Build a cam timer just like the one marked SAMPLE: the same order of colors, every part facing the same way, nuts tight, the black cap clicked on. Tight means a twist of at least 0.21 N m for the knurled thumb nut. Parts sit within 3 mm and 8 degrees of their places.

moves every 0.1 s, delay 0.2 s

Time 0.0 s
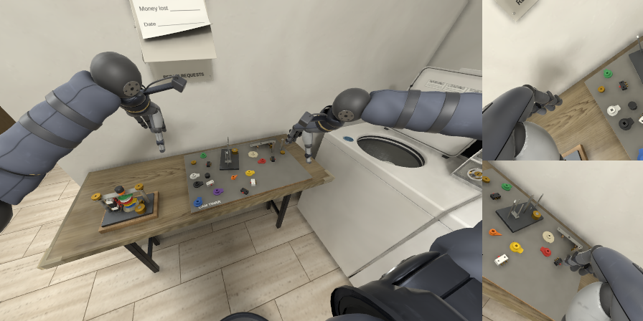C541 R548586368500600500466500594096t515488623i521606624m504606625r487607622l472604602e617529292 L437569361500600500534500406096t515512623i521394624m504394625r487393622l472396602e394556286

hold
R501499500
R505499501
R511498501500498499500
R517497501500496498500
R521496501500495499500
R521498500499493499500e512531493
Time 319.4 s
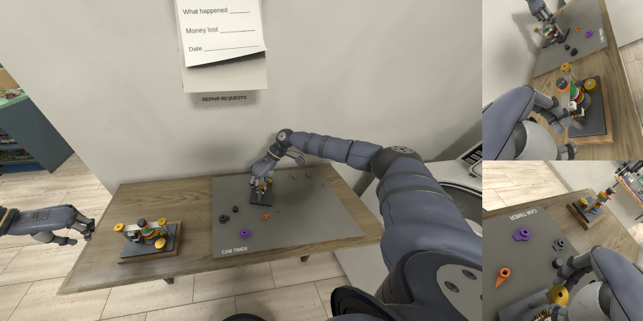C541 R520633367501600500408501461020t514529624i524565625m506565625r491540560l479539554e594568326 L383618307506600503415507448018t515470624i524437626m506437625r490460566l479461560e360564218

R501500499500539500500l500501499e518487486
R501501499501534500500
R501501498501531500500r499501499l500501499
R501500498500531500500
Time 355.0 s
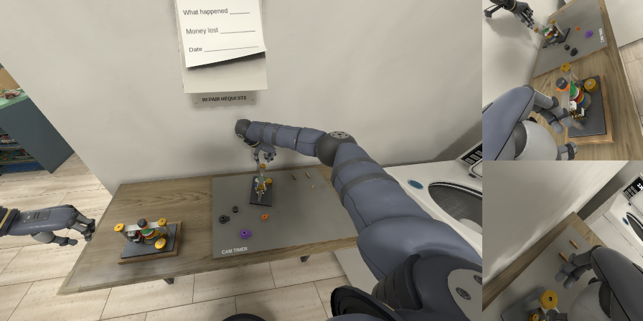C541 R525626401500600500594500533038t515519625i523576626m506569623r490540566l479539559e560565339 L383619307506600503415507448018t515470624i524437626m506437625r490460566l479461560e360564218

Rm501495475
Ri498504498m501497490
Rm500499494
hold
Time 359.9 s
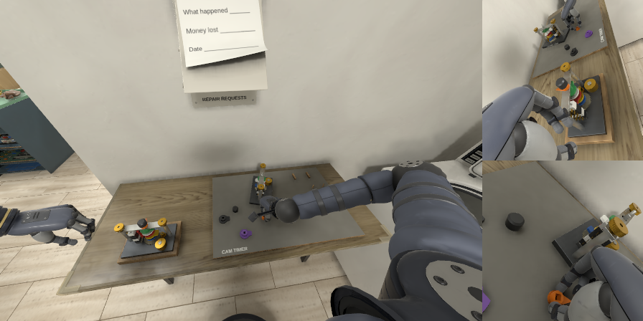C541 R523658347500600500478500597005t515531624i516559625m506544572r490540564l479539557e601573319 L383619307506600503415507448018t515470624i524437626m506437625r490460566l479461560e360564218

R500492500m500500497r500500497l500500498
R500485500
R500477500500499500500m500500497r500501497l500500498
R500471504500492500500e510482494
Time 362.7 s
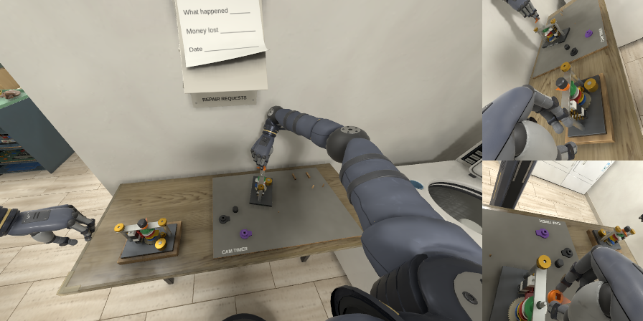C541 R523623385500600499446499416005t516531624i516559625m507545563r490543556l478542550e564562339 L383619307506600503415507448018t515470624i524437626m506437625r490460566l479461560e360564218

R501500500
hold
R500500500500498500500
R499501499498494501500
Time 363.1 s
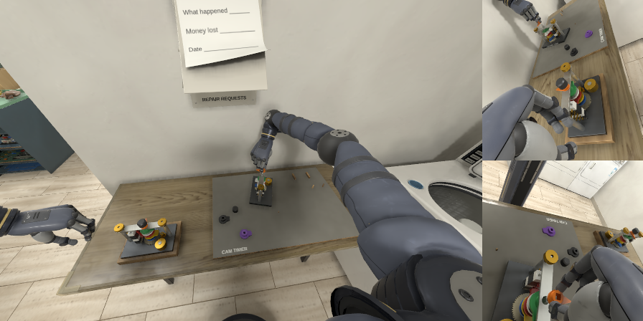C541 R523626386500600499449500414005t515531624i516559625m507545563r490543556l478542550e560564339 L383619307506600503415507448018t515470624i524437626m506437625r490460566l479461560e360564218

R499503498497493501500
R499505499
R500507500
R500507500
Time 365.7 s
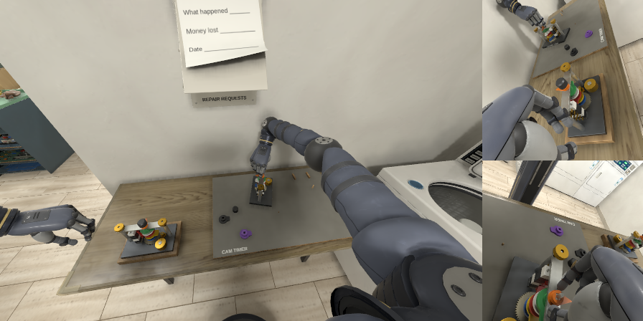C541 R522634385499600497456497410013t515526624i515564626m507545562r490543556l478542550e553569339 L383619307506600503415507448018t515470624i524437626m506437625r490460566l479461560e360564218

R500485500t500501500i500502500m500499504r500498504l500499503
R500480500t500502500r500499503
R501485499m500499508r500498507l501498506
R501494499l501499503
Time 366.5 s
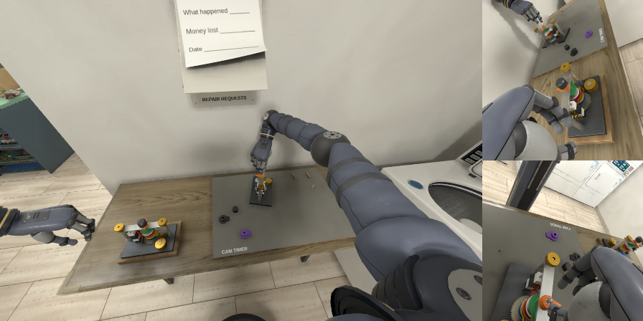C541 R522626385499600497456497410012t515528624i515566626m507543571r490541564l478540556e556565340 L383619307506600503415507448018t515470624i524437626m506437625r490460566l479461560e360564218

Rt500499501i500501500
Rt500493502i500509502m499501507
Rt500480502i502522502m498509530
Rt500469500i505530500m498533547l501500501
Rt500469497i508528496m498553540
Rm502547518
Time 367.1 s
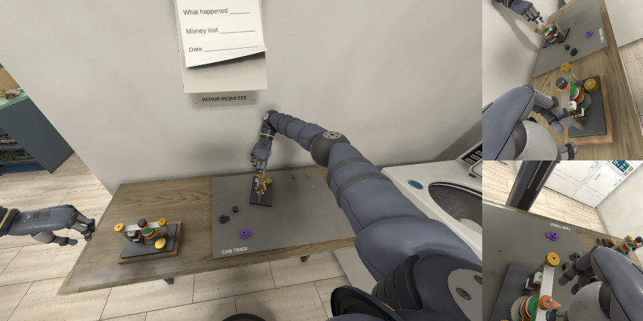C541 R522626385499600497456497410027t515519626i515578628m506544586r490541565l478540558e556565340 L383619307506600503415507448018t515470624i524437626m506437625r490460566l479461560e360564218

Rm502528503l500500501
Rm502514500
hold
R498496498500501500500t500506501i501497499m500490500
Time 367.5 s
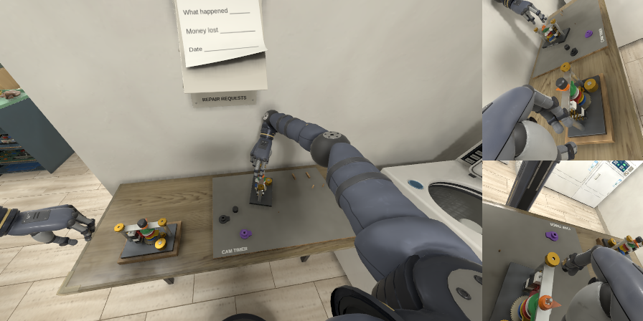C541 R522626385499600497456497410096t515489623i523601626m506599625r490541566l479539559e556565340 L383619307506600503415507448018t515470624i524437626m506437625r490460566l479461560e360564218

R494486494500505500500t500511501i501491500m500488500e516487499
R488483488501512500500t500515501i500490500m500488500
R479493478501521500500t500512500i500490500m500488500
R472506471501527500500t500511500i500490500m500488500
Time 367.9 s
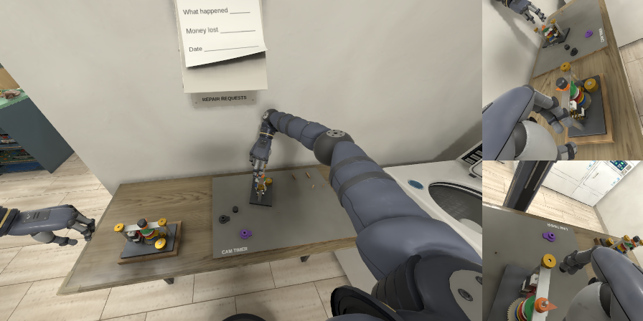C541 R521623384499600497453497412086t515495624i524596626m506595625r490541566l479539560e559563339 L383619307506600503415507448018t515470624i524437626m506437625r490460566l479461560e360564218

R470518470500528500500t500512500i500490500m500488500
R470527471500527501500t500512500i500490500m500488500e527506490
R472533473500526501500t500510500i500489500m500495500e518506493
R474535474500524500500t500503500i500494500m500495500
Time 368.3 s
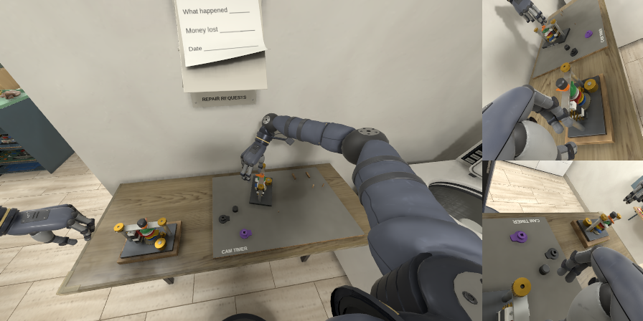C541 R509625373500600499425499434057t515510625i524583626m506581625r490541566l479539560e575561336 L383618307506600503415507448018t515470624i524437626m506437625r490460566l479461560e360564218

R474537475501524500500t500502500i500496500
R477535477501522500500t500499500m500499500
R482526482501517500500t500504499i500496499m500498499l500500499
R487517488501511501500t500502500i500499500m500499500l500499500
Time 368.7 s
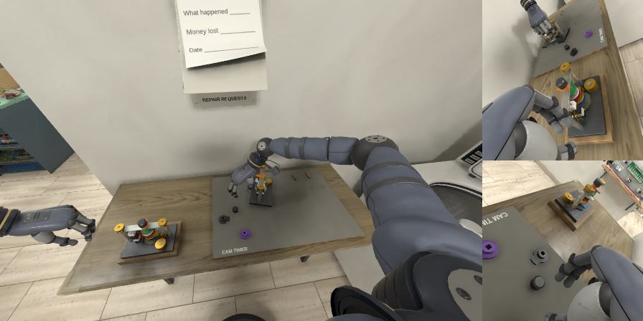C541 R498641362501600499406500467040t515518625i524573626m506573625r490541566l479539560e581565333 L383619307506600503415507448018t515470624i524437626m506437625r490460566l479461560e360564218

R494508494500505501500t500503500i500499500m500498500
Rt500501500i500501500m500500501
Rm500501500
Rm500501500
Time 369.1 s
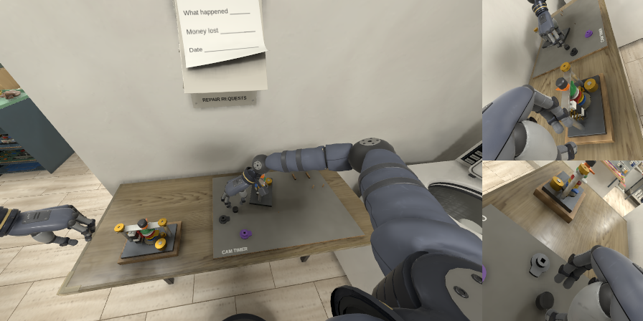C541 R492648356500600499401500484035t515521624i524571626m506571625r490541566l478539559e580567333 L383619307506600503415507448018t515470624i524437626m506437625r490460566l479461560e360564218

R501504500501500500500
R501511500e497503501
R501516500e496505501
R501516501
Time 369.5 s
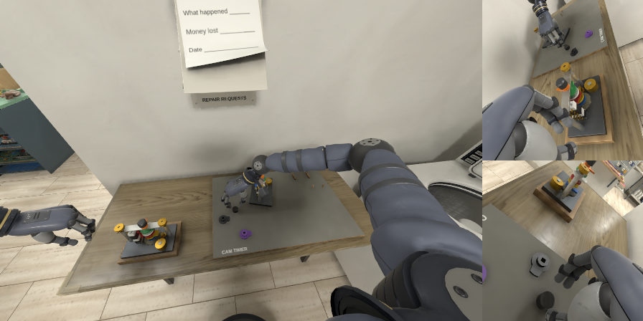C541 R492649356500600500401500484035t515522624i524572625m506572625r490541566l478539560e580567333 L383619307506600503415507448018t515470624i524437626m506437625r490460566l479461560e360564218

R500514500
R500510500
R500505500
hold
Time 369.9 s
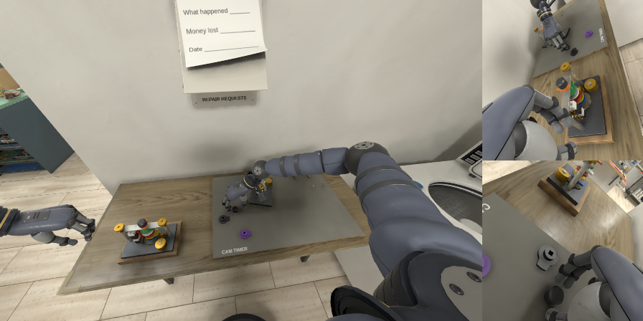C541 R492656356500600500401500484035t515522624i524572625m506572625r490541566l478539560e578570334 L383619307506600503415507448018t515470624i524437626m506437625r490460566l479461560e360564218

hold
Rt500502500i500497500m500497500
Rt500504500i500495500m500495500
Ri500495500m500495500
Rt500504500i500495500m500495500
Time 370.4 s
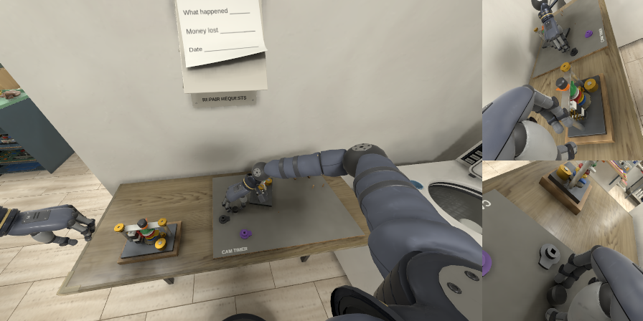C541 R492657356500600500401500484034t515522624i524571625m506571625r490541566l478539560e578571334 L383619307506600503415507448018t515470624i524437626m506437625r490460566l479461560e360564218

Rt500503500i500495500m500495500
Rt500503500i500495500m500495500
Rt500499500i500494500m500494500
Rt500502499i500499499m500499499
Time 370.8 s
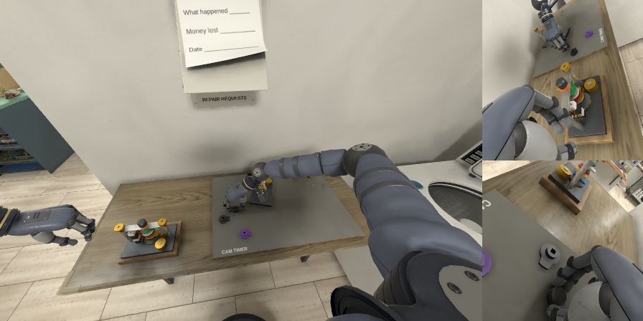C541 R492657356500600500401500484023t515527624i524564626m506565626r490541566l478539560e578571334 L383619307506600503415507448018t515470624i524437626m506437625r490460566l479461560e360564218

Rt501509498i499498499m500498498r500500499l501501499
Rt501516496i499496498m500496497r500500497l501501497
Ri499494498m500494497
Ri499493498m500493498r500500497l501500497
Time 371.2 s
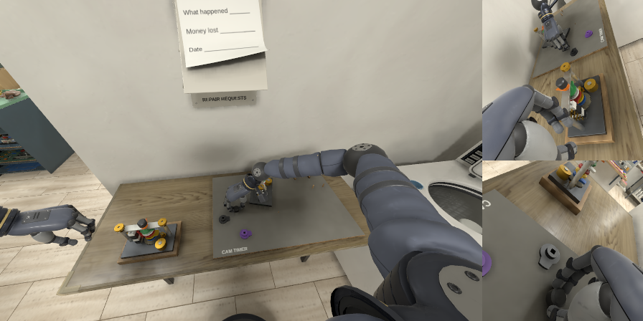C541 R492657356500600500401500484021t515527624i524562625m506563625r490541565l479539559e578571334 L383619307506600503415507448018t515470624i524437626m506437625r490460566l479461560e360564218

R500499500r500500497
R500495500l500500498
R501489500500501500500r500500497l500500498
R507480506500508500500
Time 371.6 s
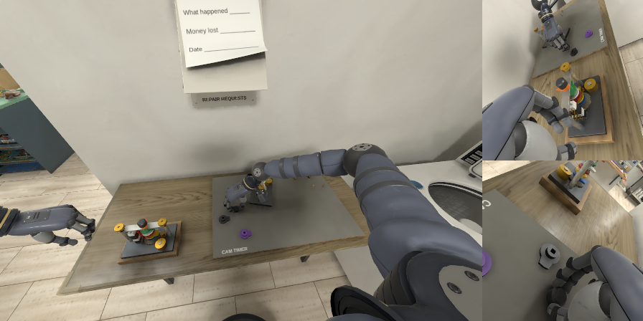C541 R492657356500600500401500484019t515528624i524562625m507563625r490540561l479539556e578571334 L383619307506600503415507448018t515470624i524437626m506437625r490460566l479461560e360564218

R515470514500517500500r500501497l500501498
R521463519500523500500e522465493
R524460522500526500500
R524459523500527500500r500501499l500501499
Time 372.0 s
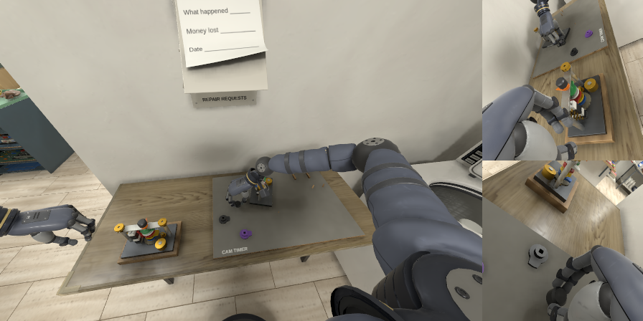C541 R496648359500600500400500498019t515528624i524562625m507562625r490541558l479540553e583564332 L383619307506600503415507448018t515470624i524437626m506437625r490460566l479461560e360564218

R524460523500528500500e523478485
R525464524500529500500
R527470525499530499500m499493497r499501499l500501499
R527480526499531499500e512498491
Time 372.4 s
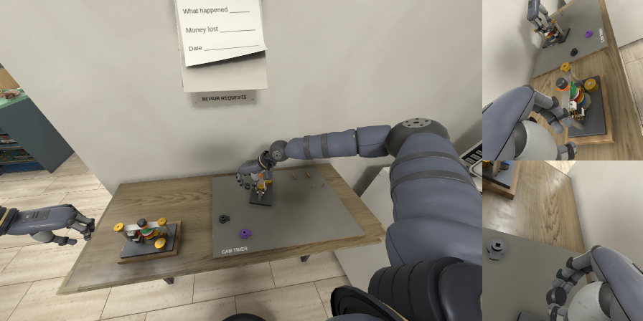C541 R506630370500600501408500538019t515528624i524562625m507562625r490542557l478541552e593550327 L383618307506600503415507448018t515470624i524437626m506437625r490460566l479461560e360564218

R526490526500531500500
R522504521500526500500
R517514516500519500500
R510514509500511499500
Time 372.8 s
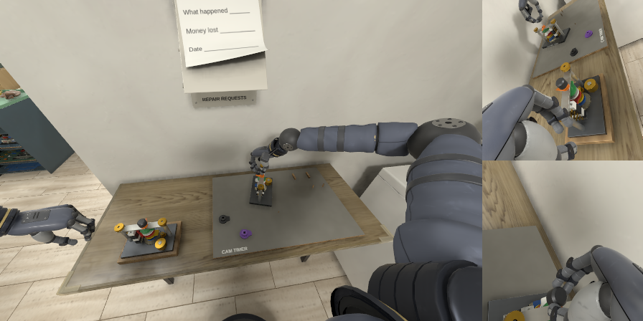C541 R518621381500600500435500576019t515528624i524562625m506562625r490543556l478542551e599548322 L383618307506600503415507448018t515470624i524437626m506437625r490460566l479461560e360564218

hold
R500500500500501500500
hold
R500500500
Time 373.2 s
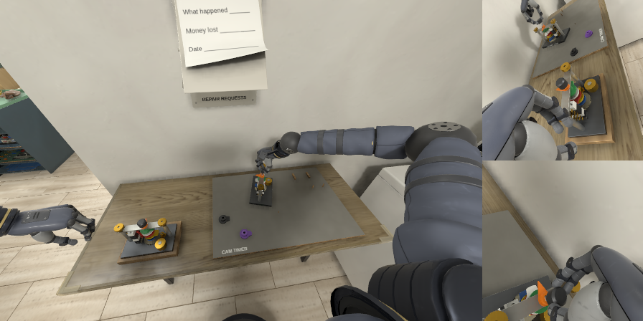C541 R523625385501600500450500587019t515528624i524562625m506562625r490543556l478542551e599550322 L383619307506600503415507448018t515470624i524437626m506437625r490460566l479461560e360564218

R499501501501500501500
R498502501501500502500
R498503500
R499504500
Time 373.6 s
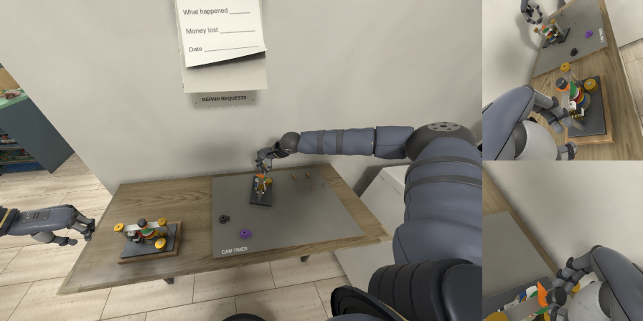C541 R523625386500600501451499587019t515528624i524562625m506562625r490543556l478542551e599550323 L383619307506600503415507448018t515470624i524437626m506437625r490460566l479461560e360564218

R500505500
R500506500
R500506500
R500506500
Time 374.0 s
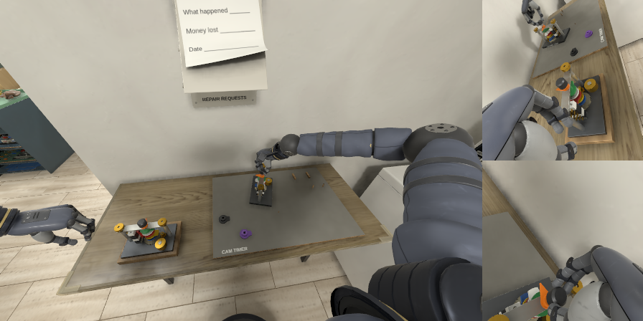C541 R522627386499600501451499587019t515528624i524562625m506562625r490543556l478542551e599551323 L383619307506600503415507448018t515470624i524437626m506437625r490460566l479461560e360564218

hold
hold
R500500499
hold
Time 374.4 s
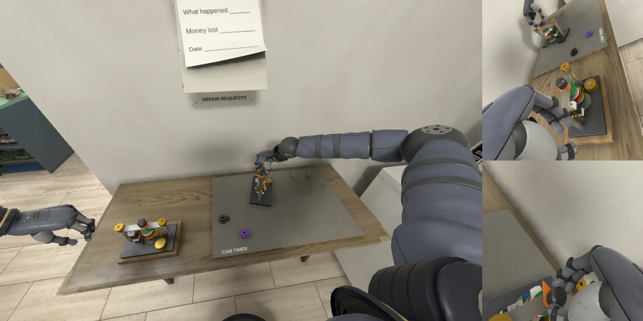C541 R522630386499600501450499587019t515528624i524562625m506562625r490543556l478542551e598552323 L383619307506600503415507448018t515470624i524437626m506437625r490460566l479461560e360564218

Rt501515496i499492498
R500501500t502524492i498488496m500489495l501499501
R500503500t503530488i497485494m500486493
R500504500t503530488i497485494
